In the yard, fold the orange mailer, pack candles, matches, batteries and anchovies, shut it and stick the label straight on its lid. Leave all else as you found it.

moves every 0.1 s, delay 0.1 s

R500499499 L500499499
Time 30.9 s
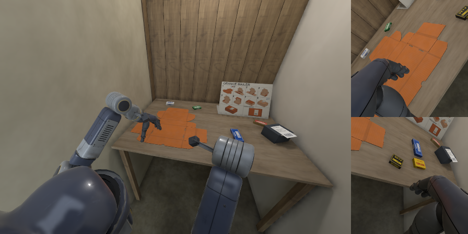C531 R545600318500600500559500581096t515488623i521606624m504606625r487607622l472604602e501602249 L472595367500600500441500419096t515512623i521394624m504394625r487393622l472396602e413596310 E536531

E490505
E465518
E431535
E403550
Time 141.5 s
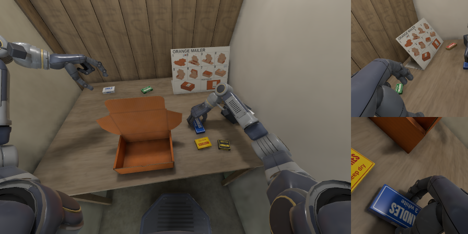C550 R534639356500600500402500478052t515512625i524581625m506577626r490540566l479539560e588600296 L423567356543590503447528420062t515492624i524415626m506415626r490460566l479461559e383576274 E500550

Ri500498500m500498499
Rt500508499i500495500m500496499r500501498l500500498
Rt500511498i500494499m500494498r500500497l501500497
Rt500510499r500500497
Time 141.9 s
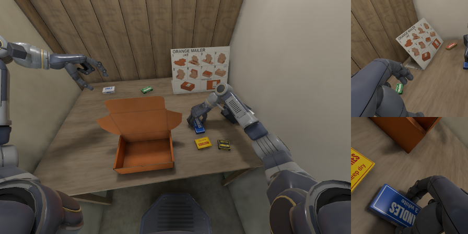C550 R534639356500600500402500478048t515514624i524578625m506577625r490541564l479539558e588600296 L423567356543590503447528420062t515492624i524415626m506415626r490460566l479461559e383576274 E500550

R500496499t500511499i500494500m500491498r500500497l501501497
R500483499r500500497e503491504
R500467499t500512499i499495500r500500497l500500498e505485507
R501454498r500500497l500500498e505482509
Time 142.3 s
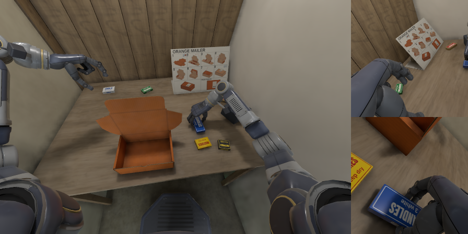C550 R534630356500600500402500478048t515513624i524576626m506576625r490540560l479540555e590597298 L423567356543590503447528420062t515492624i524415626m506415626r490460566l479461559e383576274 E500550

R501449496e504481510
R500451487500501500500r500501497l500501498e507485505
R500458476e511492497
R501475461500502501500e514506486
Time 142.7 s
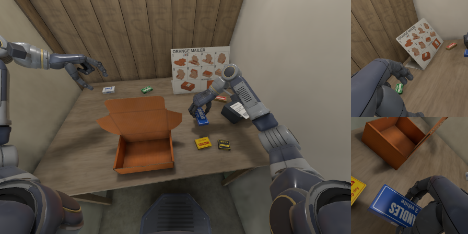C550 R534612351500600501402501479048t515513624i523576625m506576625r490541557l478541553e593591299 L423567356543590503447528420062t515492624i524415626m506415626r490460566l479461559e383575274 E500550

R501491450499502501500r499501499l500501498e515519476
R500498446499502500500e515522472
R498500446500503500500e519513472
R489500450500503500500r500502499e515509478
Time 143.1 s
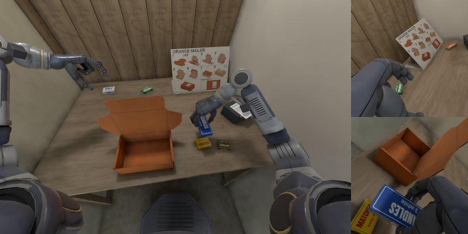C550 R534609329500600501401500483048t515513624i523576625m506576625r490542556l478542551e601598288 L423567356543590503447528420062t515492624i524415626m506415626r490460566l479461559e383576274 E500550

R478500456499502500500e502509489
R463500471499502500500e489506506
R452500484499503500500e481500520
R447500492e475496527
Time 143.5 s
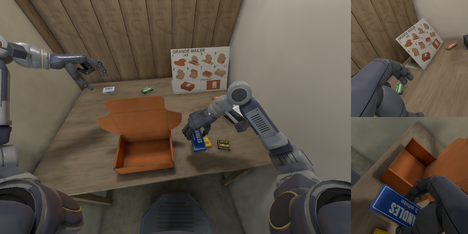C550 R519610316501600500401501487048t515513624i523576625m506576625r490543556l478542551e598600289 L423567356543590503447528420062t515492624i524415626m506415626r490460566l479461559e383576275 E500550

R447500493500502501500e472494527
R447499493500503501500e466497526
R447499493e461498524
R447499494501502501500e461494523
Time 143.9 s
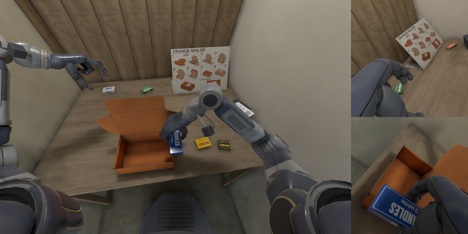C550 R495610313501600499401500490048t515513624i523576625m506576625r490543556l478542551e583598301 L423567356543590503447528420062t515492624i524415626m506415626r490460566l479461559e383576274 E500550

R447499494e461491521
R448499494e459489519
R448500494e458489516
R449504493e458491511
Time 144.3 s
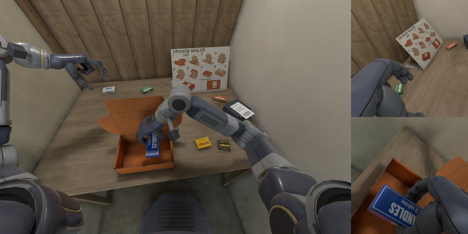C550 R469610310500600500400500491048t515513624i523576625m506576625r490543556l478542551e566594309 L423567356543590503447528420062t515492624i524415626m506415626r490460566l479461559e384575274 E500550

R452510494e462495506
R467527496e476506498
R483542499
R495549500
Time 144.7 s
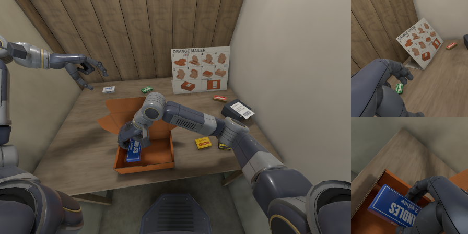C550 R457623309500600500400500491048t515514624i523576625m506576625r490543556l478542551e555596309 L423567356543590503447528420062t515492624i524415626m506415626r490460566l479461559e384575275 E500550

R501546500
R502536499500501500500
R501525499
R501513499
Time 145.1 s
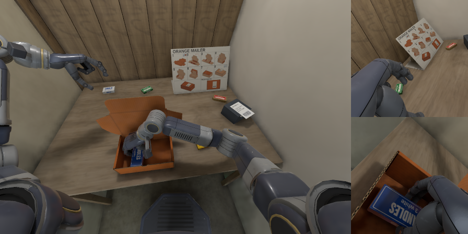C550 R457638309500600500400500492048t515513624i523576625m506576625r490543556l478542551e557604303 L423567356543590503447528420062t515492624i524415626m506415626r490460566l479461559e384575275 E500550

R501504500
hold
hold
R501498499t500510499i500497499m500495499
R501497499t500503500i500499500m500498500
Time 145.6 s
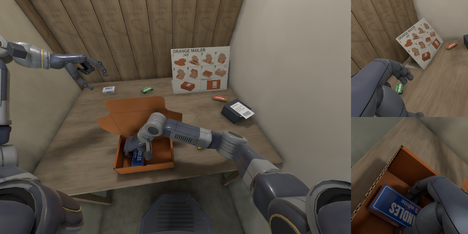C550 R457638309500600500400500492048t515513624i523576625m506576625r490543556l478542551e557605303 L423567356543590503447528420062t515492624i524415626m506415626r490460566l479461559e384575275 E500550

R501496499t500499500i500501500m500501500
R501493499t500498500i500502500m500502500e500494504
R501480499t500497500i500503500m500503500e498488508
R501465499t500496500i500504500m500504500e496483511
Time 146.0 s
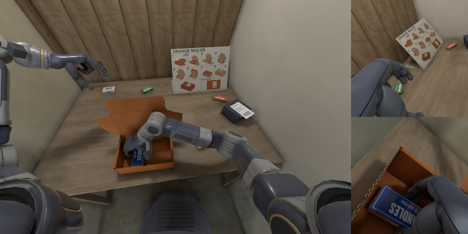C550 R457634309500600500400500492052t515511625i523579625m506578626r490543556l478542551e557602305 L423567356543590503447528420062t515492624i524415626m506415626r490460566l479461559e384576275 E500550

R501454499500501500500t500489500i500512500m500513500r500498504l500498504e494479514
R505449499500504500500t500485500i500517500m500518500r500499503l500499503e496477514
R520455501500510500500t500489500i500514500r500498507l501498506e509483509
R536466503500517500500r500499504l501499503e525492503
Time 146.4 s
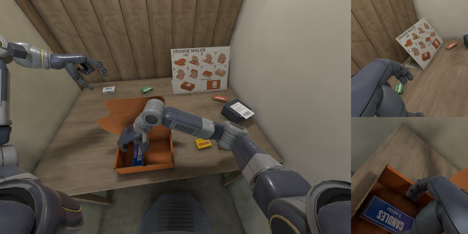C550 R460614309500600500400500499084t515497625i524595626m506596626r490542560l478540554e558594310 L423567356543590503447528420062t515492624i524415626m506415626r490460566l479461559e384576274 E500550

R547482504500522500500r500500504l500500502
R553494505500524500500r500500502l500500502
R556499505500526500500r500500502l501499502
R556500505499528499500r500500502l501499503
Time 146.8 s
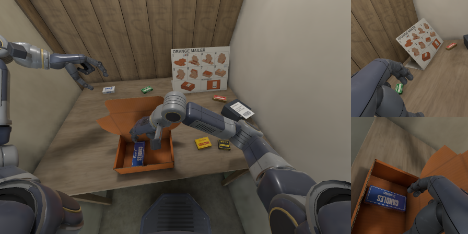C550 R479609311499600500404499529086t515496625i524597626m506597626r490541564l478539557e574598305 L423567356543590503447528420062t515492624i524415626m506415626r490460566l479461559e384575275 E500550

R555501506499530499500r500500502e536511478
R555501506500530499500r500499501e534509477
R556501505500530499500e531510475
R556501505500529499500e528510473
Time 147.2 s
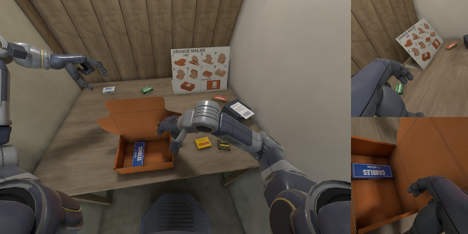C550 R505609314499600500430499572086t515496625i524597626m506598626r490540566l479539560e589603294 L423567356543590503447528420062t515492624i524415626m506415626r490460566l479461559e384576275 E500550

R556500506500527499500e526510471
R555501507500525499500e524510468
R552508513499523499500e521511465
R546515519499519499500e517512464
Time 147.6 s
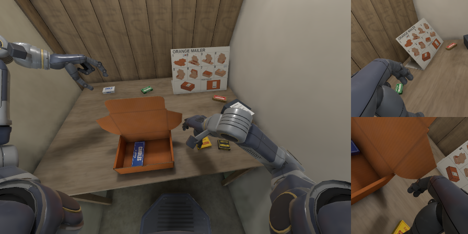C550 R529611319499600500462500593086t515496625i524597626m506598626r490540566l479539560e599608280 L423567356543590503447528420062t515492624i524415626m506415626r490460566l479461559e383576275 E500550

R531523519500512500500e509515466
R516527515500506500500e501515472
R506519508
hold
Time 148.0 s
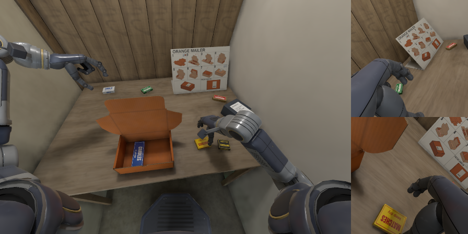C550 R537620325499600499474500597086t515496625i524597626m506598626r490540566l479539560e601613268 L423567356543590503447528420062t515492624i524415626m506415626r490460566l479461559e383575275 E500550

R500501499501500499500
hold
R500499499
R500501499t500503500i500496500m500496500
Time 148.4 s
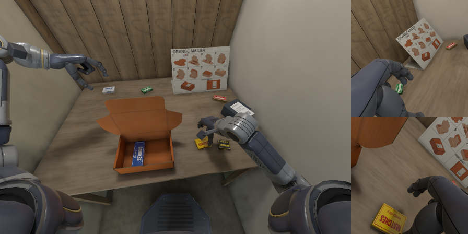C550 R537620325500600500474500597086t515496625i524597626m506598626r490540566l479539560e601613268 L423567356543590503447528420062t515492624i524415626m506415626r490460566l479461559e383576275 E500550

R502509499t500504500
R503518498i500496500m500496500
R504522498t500503500i500496500m500496500
R503523498500499500500t500504500i500496500m500495500
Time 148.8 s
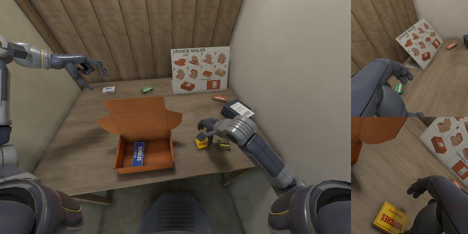C550 R538626325500600500474500597078t515500625i523593626m506593626r490540566l479539560e600617261 L423567356543590503447528420062t515492624i524415626m506415626r490460566l479461559e383576275 E500550

R502523498i500496500m500495500
R502522498t500503500i500496500m500495500
R501519499t500503500i500496500m500495500
R501516499t500503500i500496500m500495500
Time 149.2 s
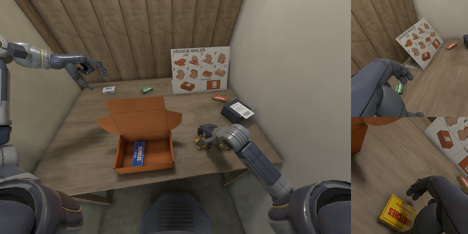C550 R539636325500600500473500596068t515504625i523587626m506587626r490540566l479539560e598620252 L423567356543590503447528420062t515492624i524415626m506415626r490460566l479461559e383576275 E500550

R501510499t500503500i500496500m500495500
Rt500503500i500496500m500495500
Rt500503500i500496500m500495500
Rt500504500i500495500m500494500
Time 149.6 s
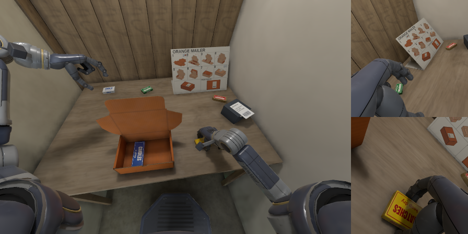C550 R539639325500600500473500596059t515507625i523582626m506581626r490540566l479539560e598620250 L423567356543590503447528420062t515492624i524415626m506415626r490460566l479461559e383576275 E500550

Rt500504500i500495500m500494500
Rt500504500i500495500m500494500
Rt500499500i500495500m500499500
Ri500495500m500500499
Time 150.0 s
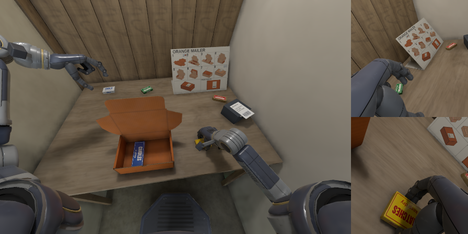C550 R539639325500600500473500596052t515509625i523576626m506575626r490540566l479539560e598620250 L423567356543590503447528420062t515492624i524415626m506415626r490460566l479461559e383576275 E500550

Rt500503500i500499500m500497499
Rt500509500i500499500m500495499r500500499l500501499
Rt501514499i500497499m500493499r500500497l501500497
Ri500495499
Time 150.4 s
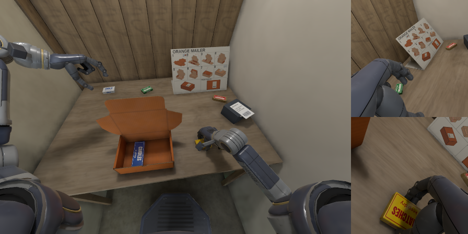C550 R539639325500600500473500596050t515510625i524575626m506575625r490540565l479539559e598620250 L423567356543590503447528420062t515492624i524415626m506415626r490460566l479461559e383576275 E500550

Rt501513499i500494499m500492498r500500497l501500497
Rt500512499r500500497l501500497
Ri499494499
R500500499r500500497l500500498
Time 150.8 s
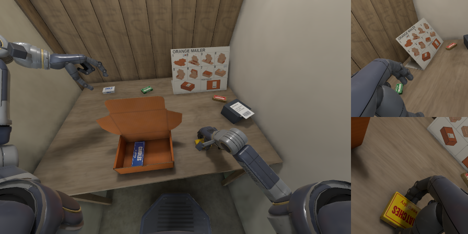C550 R539639325500600500473500596049t515510625i524575625m506574625r490540560l479539554e598620250 L423567356543590503447528420062t515492624i524415626m506415626r490460566l479461559e383576275 E500550

hold
Rr500501497l500501498
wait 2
R501483499r499501499l500501499e504496513
R501466499500499501500e506491526
